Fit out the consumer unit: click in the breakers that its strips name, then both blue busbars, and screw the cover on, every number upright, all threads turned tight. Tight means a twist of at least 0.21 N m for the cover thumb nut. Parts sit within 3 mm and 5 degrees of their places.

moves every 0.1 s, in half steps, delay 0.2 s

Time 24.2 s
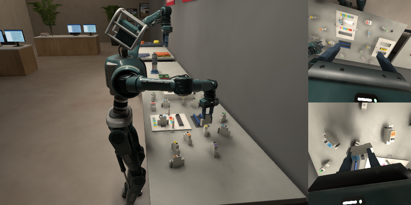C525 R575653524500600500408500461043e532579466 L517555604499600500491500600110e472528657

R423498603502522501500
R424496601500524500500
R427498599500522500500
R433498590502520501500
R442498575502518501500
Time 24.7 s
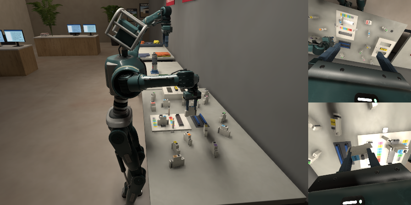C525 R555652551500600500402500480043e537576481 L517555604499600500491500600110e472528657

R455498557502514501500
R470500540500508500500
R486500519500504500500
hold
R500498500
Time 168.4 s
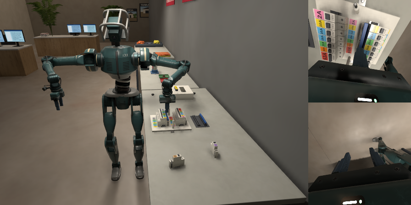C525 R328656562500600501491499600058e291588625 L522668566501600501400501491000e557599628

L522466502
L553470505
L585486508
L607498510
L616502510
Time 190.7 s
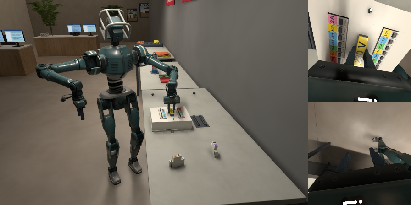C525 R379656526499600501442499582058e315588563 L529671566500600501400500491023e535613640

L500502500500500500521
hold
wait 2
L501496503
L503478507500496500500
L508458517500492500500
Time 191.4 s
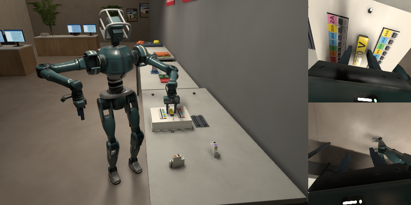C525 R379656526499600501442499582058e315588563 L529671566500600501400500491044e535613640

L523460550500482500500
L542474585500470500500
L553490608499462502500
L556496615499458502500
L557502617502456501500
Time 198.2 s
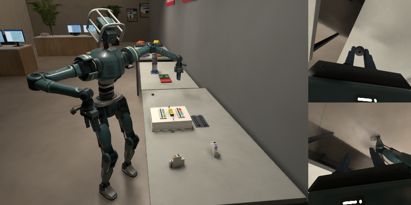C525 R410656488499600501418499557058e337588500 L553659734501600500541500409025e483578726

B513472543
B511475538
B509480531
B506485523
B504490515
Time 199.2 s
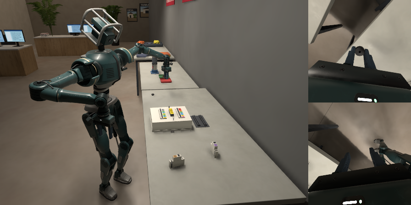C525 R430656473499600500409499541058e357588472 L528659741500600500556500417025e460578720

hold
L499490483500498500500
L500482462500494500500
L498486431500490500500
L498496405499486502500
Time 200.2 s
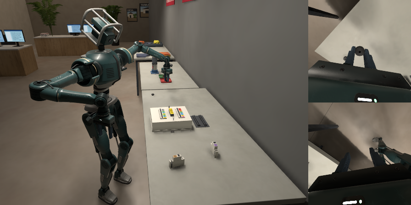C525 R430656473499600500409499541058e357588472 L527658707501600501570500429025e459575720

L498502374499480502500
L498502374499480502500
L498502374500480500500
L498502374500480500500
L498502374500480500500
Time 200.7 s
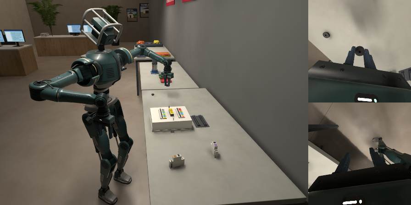C525 R430656473499600500409499541058e357588472 L527658673500600501582500442025e469585717

L497502376498480499500e565564451
L498502374498480499500
L498500374499482502500
L497502376499482502500
L496502373500480500500
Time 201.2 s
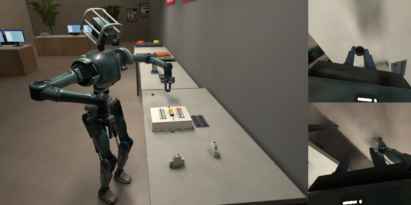C525 R430656473499600500409499541058e357588472 L526659643501600501590500456025e483600707

L497502376500480500500
L498502374500482500500
L497502376500482500500
L497502390498484499500
L498502407498486499500
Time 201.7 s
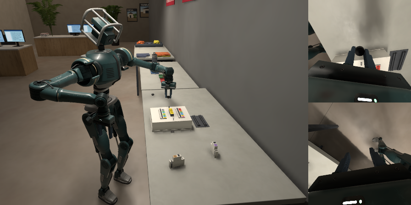C525 R430656473499600500409499541058e357588472 L526660606500600502597500474025e501615675

L499506433500490500500
L499510457500492500500
L499508478
L500504493
hold
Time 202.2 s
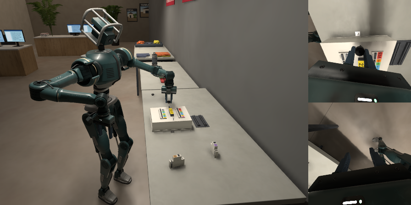C525 R430656473499600500409499541058e357588472 L525661590500600502599500483025e504618660

hold
hold
hold
L501500503
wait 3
L502514497501496498500
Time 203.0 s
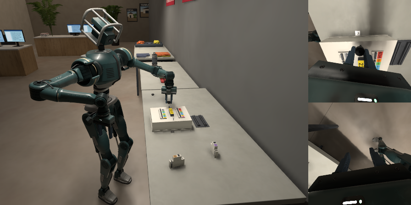C525 R430656473499600500409499541058e357588472 L525662591500600501599500483025e504618660

L503524492504494498500
L501522494504496498500
L502514497
L500514500
L500512500
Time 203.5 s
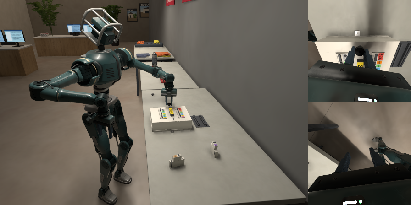C525 R430656473499600500409499541058e357588472 L526665589502600503599499486025e504620658

L500512500
L500518500
hold
hold
L499506502
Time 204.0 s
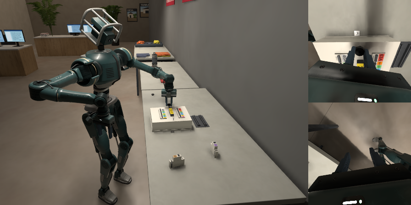C525 R430656473499600500409499541058e357588472 L526667589502600503599498486025e504620658

L499494502
L499484502
L500476500
L500486500
L500500500
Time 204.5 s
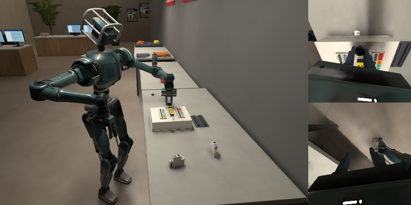C525 R430656473499600500409499541058e357588472 L526664590502600503599499486025e504619658

L500506500
hold
hold
L502504501494484501500
L502506501489472503500
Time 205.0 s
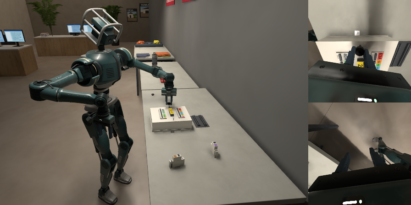C525 R430656473499600500409499541058e357588472 L526664590502600503599499486025e504619658

L502508501490478501500
L500512500
L500512500
L500512500
L500512500
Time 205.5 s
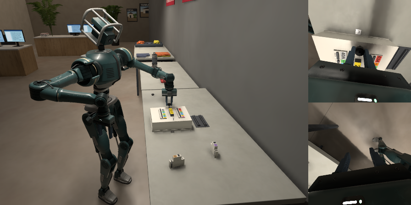C525 R430656473499600500409499541058e357588472 L526666590501600498600499500025e503621661

L498512499
L498508499
hold
hold
hold
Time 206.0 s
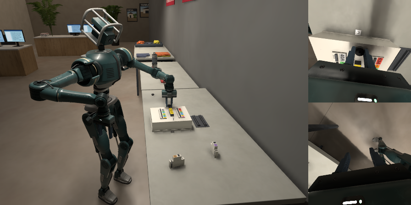C525 R430656473499600500409499541058e357588472 L526669590501600498600499500025e502622661

L500508500
L500512500499500502510
L498510499
L500504500500500500500
hold
hold
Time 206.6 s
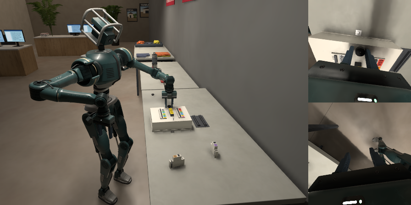C525 R430656473499600500409499541058e357588472 L526671590501600497600499500035e502623661

hold
L500498500
L502496501506500499500
L501492503511500497480
hold
L500498500503500499500
L500500500502500501500
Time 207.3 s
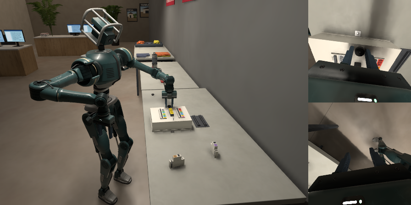C525 R430656473499600500409499541058e357588472 L526670590502600502600498499028e503622659

hold
hold
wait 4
L500504500
L500506500500508500500
L500506500502550501500
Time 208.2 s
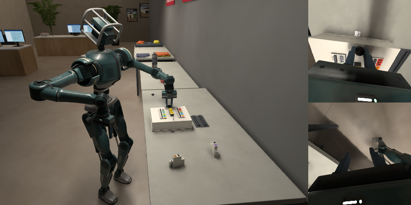C525 R430656473499600500409499541058e357588472 L526669590502600503600498500025e503622659

L499504502503594502500
L500504500503618502500
L500504500503622502500
L500504500503622502500
L500504500505622503500
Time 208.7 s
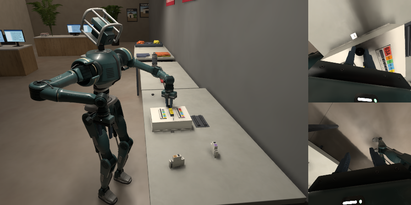C525 R430656473499600500409499541058e357588472 L526669590502600503578500437025e504619660

L500504500506622501500
L500504500506624501500
L500504500505622503500
L501504498505622503500
L501504498506622501500
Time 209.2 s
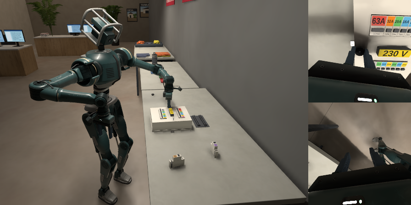C525 R430656473499600500409499541058e357588472 L526670590502600502468503405025e506613661

L501504498504624500500
L499504497504624500500
L499504497504624500500
L499504497504622500500
L499504497504622500500
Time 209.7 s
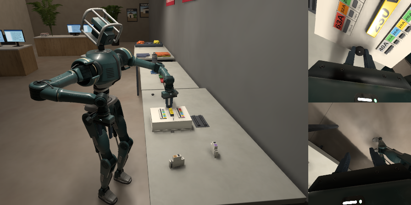C525 R430656473499600500409499541058e357588472 L526670590502600502401502487025e508609661

L499504497504622500500
L499504497503622502500
L498504496503622502500
L497504498505624503500
L497504498505624503500
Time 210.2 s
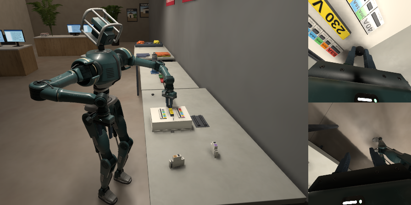C525 R430656473499600500409499541058e357588472 L526670590502600502444500583025e508606661

L497504498505622503500
L497504498505624503500
L497504501505622503500
L497504501508622503500e505482491
L497504501506614501500
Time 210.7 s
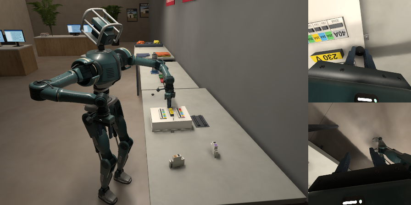C525 R430656473499600500409499541058e357588472 L526670590502600501550498587025e509603661

L497504501506574501500
L497502501504530500510
hold
hold
hold
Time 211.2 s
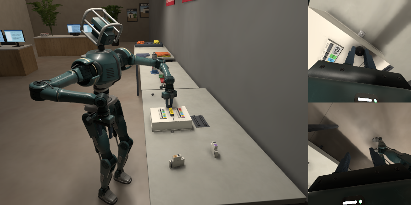C525 R430656473499600500409499541058e357588472 L526670590501600502588498548030e510601660

L502500501501492498500
L502500501498452499500
L500498500498408499500
L500498500498386499500
L499500497497382498500
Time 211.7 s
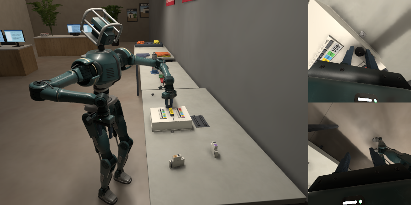C525 R430656473499600500409499541058e357588472 L526670590502600503574497567035e510601660

L500500500497378498500
L500500500497382498500
L500500500498382496500
L500500500497382498500
L500500500497380498500
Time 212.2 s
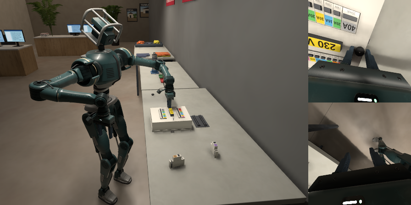C525 R430656473499600500409499541058e357588472 L526670590502600502476498597035e509604661

L500500500498380499500
L498500499497382498500
L500500500497390498500
L502500501498430499500
L500502500500472500500
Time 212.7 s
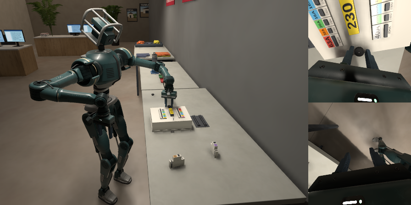C525 R430656473499600500409499541058e357588472 L526670590502600502401502515035e508608661

hold
hold
L500500500500500500480
hold
hold
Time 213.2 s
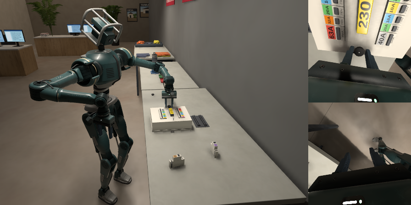C525 R430656473499600500409499541058e357588472 L526670590502600503400502502031e508609661

hold
L500500500500510500490
L499500502502550501490
L501500503503592502500
L501500503503614502500
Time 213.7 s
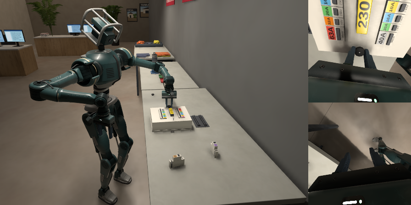C525 R430656473499600500409499541058e357588472 L526670590502600503400502508026e508608661

L502500504503618502500
L501500503505618503500
L502500501505618503500
L502500501505618503500
L502500501506618501500
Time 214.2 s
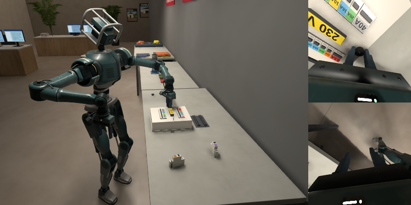C525 R430656473499600500409499541058e357588472 L526670590502600502467499594026e509605661

L502500501506620501500
L502500501506620501500
L500500500506620501500
L501500498506612501500e505482491
L501500498504570500500
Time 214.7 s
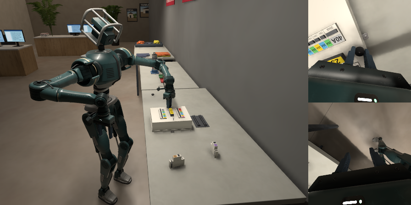C525 R430656473499600500409499541058e357588472 L526670590501600501560498580026e509603661

L501500498504526498510
L501500498502504497509
L501500498501500498500
hold
L499500502501492498500
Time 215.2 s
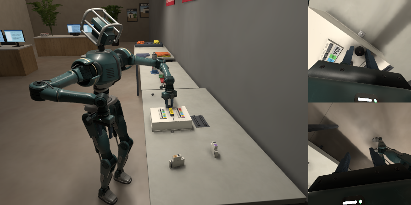C525 R430656473499600500409499541058e357589472 L526670590501600502588498548035e510601660

L500500500501450498500
L502500501498406499500
L502500501497384498500
L501500503497380498500
L500500500497380498500
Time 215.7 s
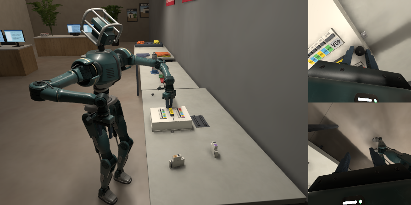C525 R430656473499600500409499541058e357589472 L526670590502600503558497582035e510601660

L500500500497378498500
L500500500497378498500
L499500502497378498500
L499500502497380498500
L499500502497380498500
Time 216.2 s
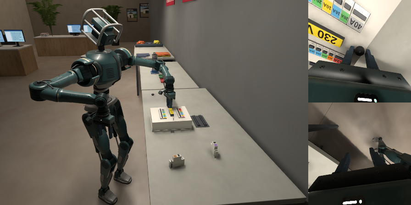C525 R430656473499600500409499541058e357589472 L526670590502600502443499582035e509605661

L500500500497380498500
L498502499498380499500
L498500499498380499500
L497500501497380498500
L500500500498378496500
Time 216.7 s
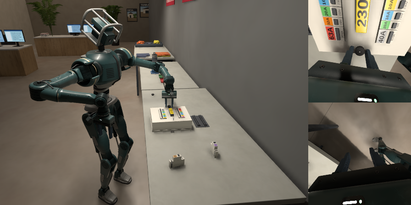C525 R430656473499600500409499541058e357589472 L526670590502600503401502487035e508609661

L500500500498378499500
L498500499497380498500
L498500499497378498500
L500500500497380498500e497510498
L500500500498378499500
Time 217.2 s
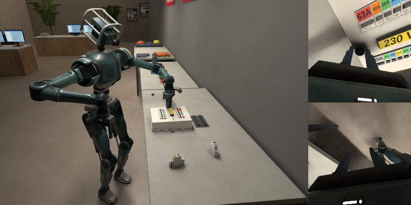C525 R430656473499600500409499541058e357589472 L526670590502600503458503409035e507612661

L500500500498380499500
L499500497498380499500
L501500498498378496500
L501500498498378496500
L501500498497380498500
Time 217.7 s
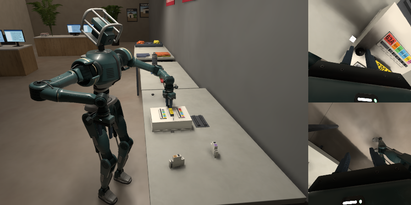C525 R430656473499600500409499541058e357589472 L526670590502600503571501430035e505617660

L500500500498388499500
L500502500498430499500
L500500500500474500500
L500500500
hold
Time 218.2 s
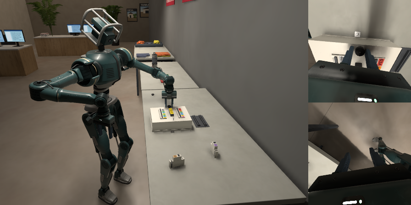C525 R430656473499600500409499541058e357589472 L526670590502600503600498498035e503621659

L500500500500500500480
hold
hold
hold
L498500499500510500490
L498500499500550500490
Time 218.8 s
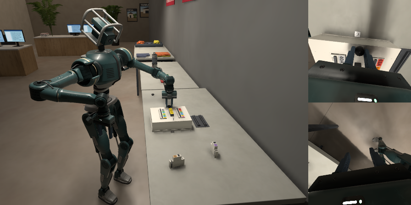C525 R431656473499600500409499541058e357589472 L526670590502600503600498498026e503621659

L497500501502594501500
L497500501503616502500
L497500501505620503500
L499500502505622503500
L499500502505622503500
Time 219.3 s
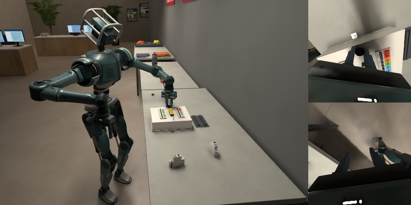C525 R430656473499600500409499541058e357589472 L526670590503600503577500436026e505617660

L499500502505620503500
L499500502505620503500
L499500502506622501500
L499500502506622501500
L501500503506622501500
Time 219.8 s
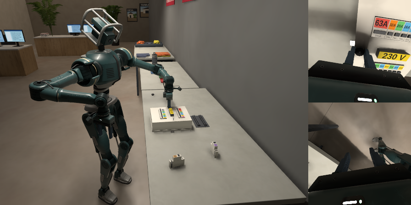C525 R430656473499600500409499541058e357589472 L526670590502600501477502403026e506613661

L501500503506620501500
L501500503506618499500
L501500503506620499500
L502500501504622500500
L502500501504620500500
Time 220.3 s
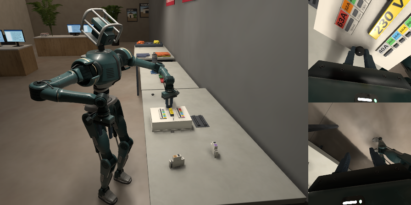C525 R430656473499600500409499541058e357589472 L526670590501600502403502477026e508609661

L502500501504620500500
L502500501503622502500
L500500500503622502500
L500500500505622503500
L500500500505620503500
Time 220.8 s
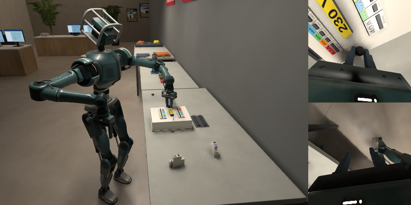C525 R430656473499600500409499541058e357589472 L526670590502600502436500577026e509606661

L500500500506622501500
L500500500506622501500e505482491
L500500500506620501500
L500500500506620501500
L500500500504612500500
